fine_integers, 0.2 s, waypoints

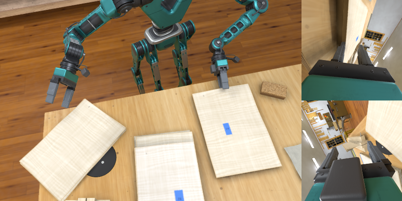R 363 -639 1122, 67 -65 -37, -21 31 -93, 94. L 514 48 921, 88 -32 -34, 32 -13 94, 40. Camera 1003 -503 1971, -48 18 -86, 45 89 -6
36325,-63869,112250,-8090,21162,-13955,9354,51406,4771,92072,16509,11480,8128,4011

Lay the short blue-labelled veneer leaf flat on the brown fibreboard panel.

36421,-63851,112274,-8101,21167,-13959,9354,49532,5440,91202,16705,11601,7854,4157
